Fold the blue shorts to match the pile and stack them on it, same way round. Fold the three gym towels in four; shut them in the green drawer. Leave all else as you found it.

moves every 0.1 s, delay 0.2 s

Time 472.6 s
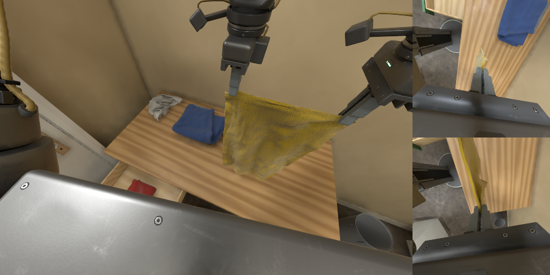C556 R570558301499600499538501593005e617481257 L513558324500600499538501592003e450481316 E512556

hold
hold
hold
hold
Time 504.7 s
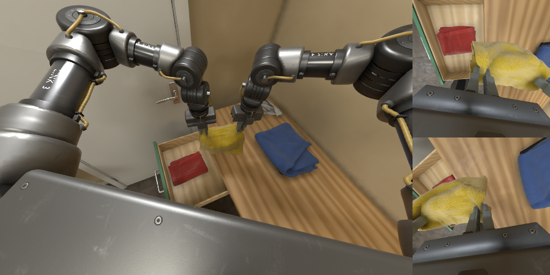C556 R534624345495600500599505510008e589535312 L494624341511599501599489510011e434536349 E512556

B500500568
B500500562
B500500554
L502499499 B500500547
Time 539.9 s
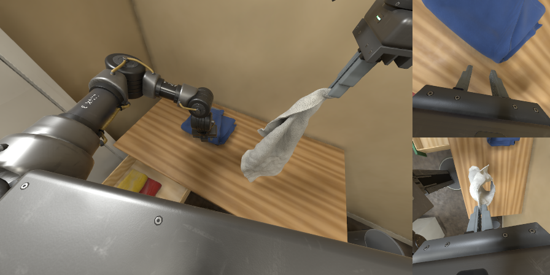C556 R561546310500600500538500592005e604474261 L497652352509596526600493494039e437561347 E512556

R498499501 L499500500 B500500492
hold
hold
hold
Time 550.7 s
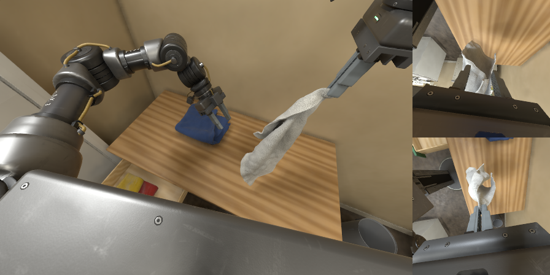C556 R561546310500600500538500592005e604474261 L516603338559571462558495581048e415556346 E512556

L509482494492490492500
L507485495494492494500
L506488496496495496500
L504493497498497497500
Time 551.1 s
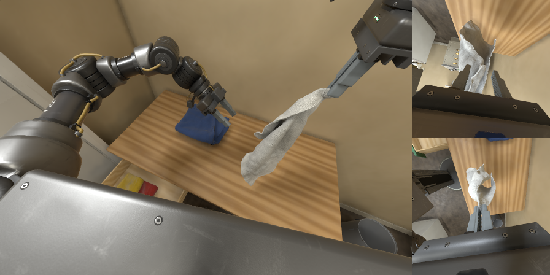C556 R561546310500600500538500592005e604474262 L520596336571561464546499589048e411561345 E512556

hold
L500500500500500500500
hold
hold
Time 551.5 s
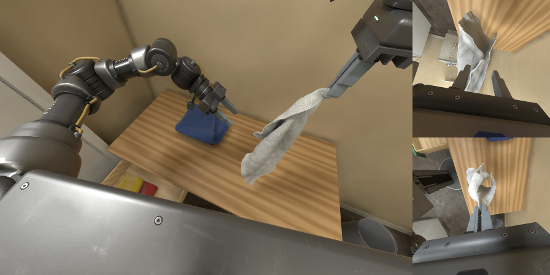C556 R561546310500600500538500592005e604474262 L521594335574557466542500591048e409563344 E512556

L504503498501502498500
L508505496502504496496e504502501
L512507494503507493500e507507501
L515507494505510491492
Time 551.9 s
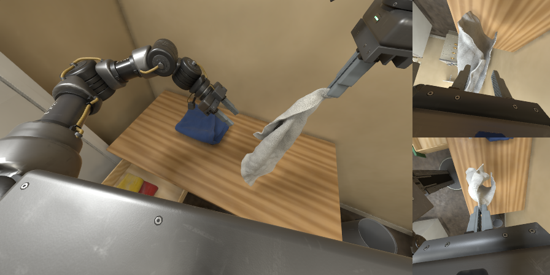C556 R561546310500600500538500592005e604474262 L522594334574557464544498590048e410563344 E512556

L518509492506513489500
L520510492506513487496
L520511490506513487500
L520511489506512489500
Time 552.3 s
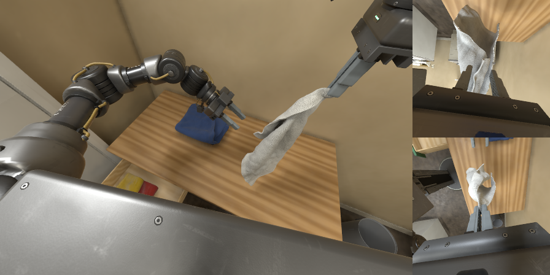C556 R561546310500600500538500592005e604474261 L530598331576548455558483580036e416568345 E512556

L520511488504508493500
L520510488501503497497
L518509488
L515508490
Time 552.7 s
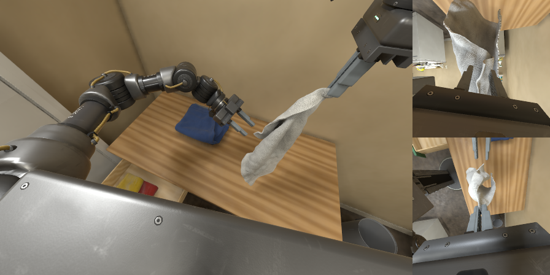C556 R561546310500600500538500592005e603474261 L537602327575542449564473571033e422572345 E512556

L512507492
L509506494
L505503496
hold
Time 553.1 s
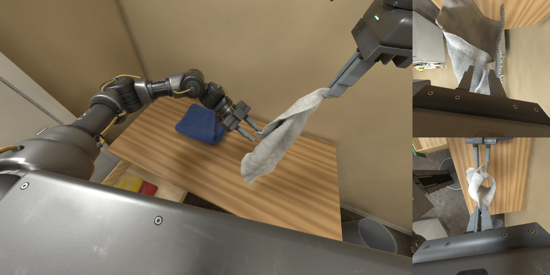C556 R561546310500600500538500592005e604474261 L544606323575542449564473572033e429576344 E512556

hold
hold
L500500500500500500467
hold
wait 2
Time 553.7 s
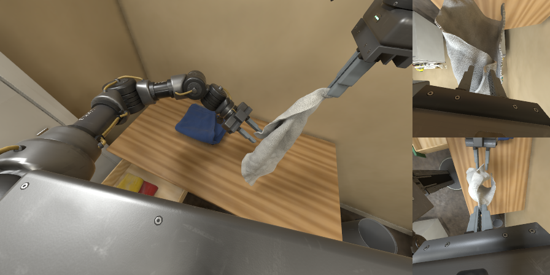C556 R561546310500600500538500592005e604474261 L544606323575542449564473572033e430576344 E512556

hold
hold
hold
hold
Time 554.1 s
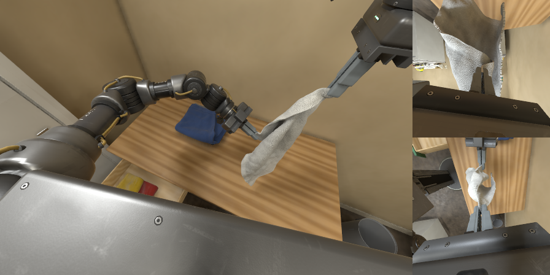C556 R561546310500600500538500592005e603474261 L544606323575542449564473572003e430576344 E512556

hold
hold
hold
hold
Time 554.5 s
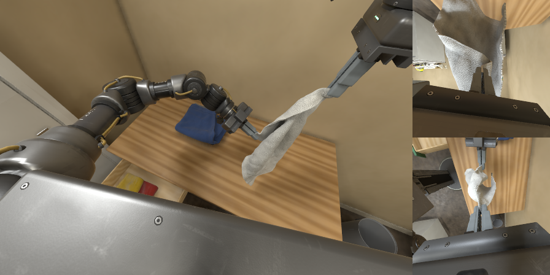C556 R561546310500600500538500592005e603474261 L544606323575542449564473572003e430576344 E512556

hold
hold
hold
hold
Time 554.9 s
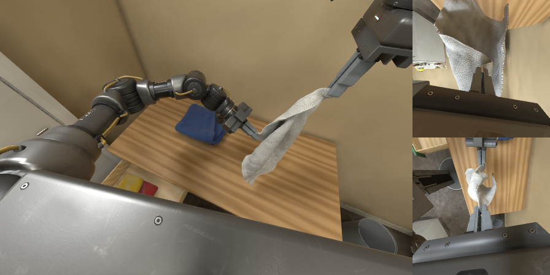C556 R561546310500600500538500592005e604474261 L544606323575542449564473572003e430576344 E512556

L499499500
R501500499 L496496501501499502500
R501501498 L492491501502498505500
R502502497 L489487502503497508500
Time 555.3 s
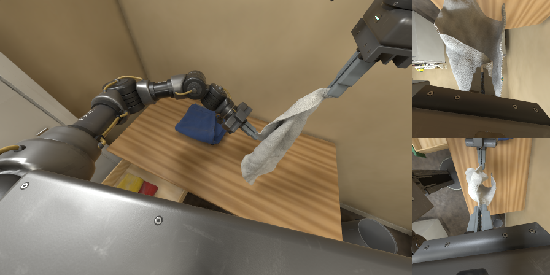C556 R561546310500600500538500592005e603474261 L544606323575542449564473572003e430576344 E512556

R502503496 L487484503504496510500
R503503496500501500500 L484481504505495512500
R504504496 L482480504505495514500
R504504496 L480478504505495515500
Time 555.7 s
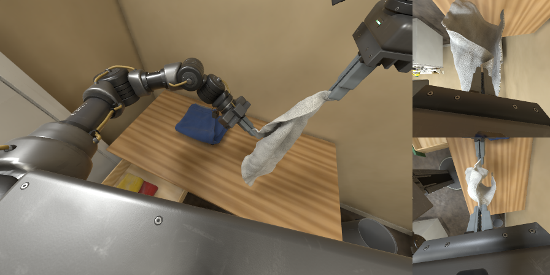C556 R562548309500600500539500592005e605474261 L538599324571555456563478574003e427566347 E512556

R504504495 L480477504505495515500
R505504495501501500500 L481476503506494515500
R505505494 L482475502506494515500e507451498
R505506494500501500500 L483474501506494516500
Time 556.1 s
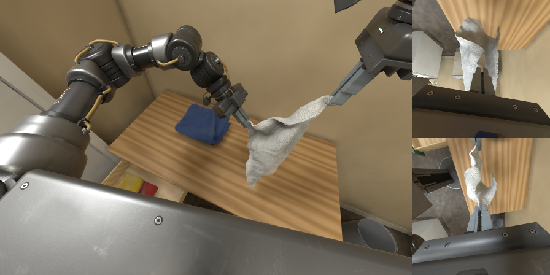C556 R563549307500600500539500592005e607475260 L531591326562570465562484577003e426553348 E512556

R505506494 L484474500506494517500
R505506494500501500500 L485474500506494517500e516447490
R505505494 L485474500506494517500e515441485
R505505493500501500500 L486474499505494516500e515440480
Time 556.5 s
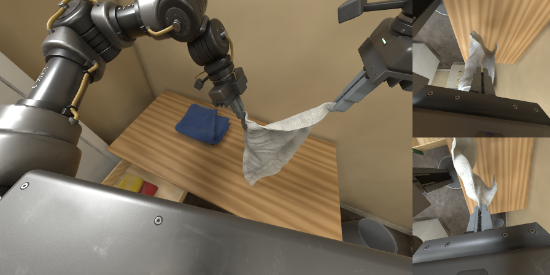C556 R565552305500600500540500592005e610477259 L524581326547585477557490581003e429533346 E512556

R504505493 L487475498505494515500e516443476
R504505493500502500500 L490477498505495515500e518449474
R504505494 L492478497505495514500e521453472
R505505494 L493480497505495513500e521457471
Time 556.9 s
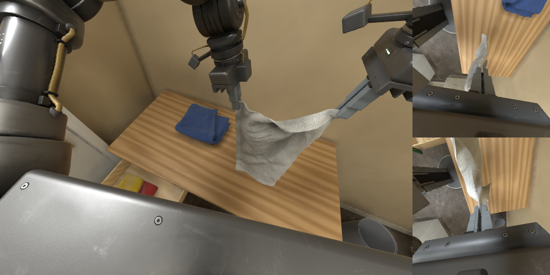C556 R567554302500600500541500591005e613478258 L518570326528595488552496585003e435509339 E512556

R505505494 L494482497505495513500e522460469
R504504495500501500500 L495484498504495512500e522465468
R503503495 L495485498504496511500e520471469
R502503496 L496487498503497508500e515478474
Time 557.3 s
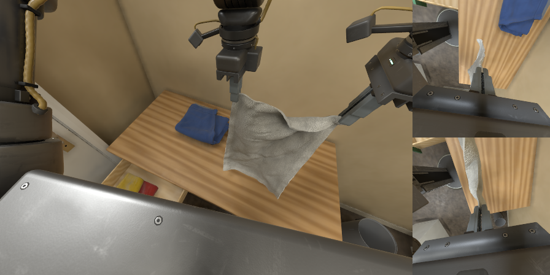C556 R569557299500600500542500591005e616480256 L515562325509600497545499589003e446488323 E512556

R502502497 L497490498502498506500e511484481
L498495499501498503500e506491490
hold
hold
